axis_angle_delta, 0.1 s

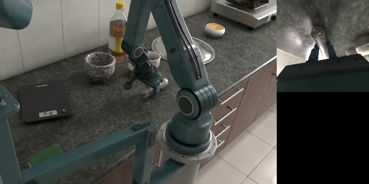R 298 -175 30, 4 -53 -85, 100 8 0, 27. Camera -316 583 717, 55 -60 -59, -69 -72 8

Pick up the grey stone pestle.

position: 1.0 2.5 4.0; rotation: 0.95 -0.21 -0.22 5.2; gripper: 0.0
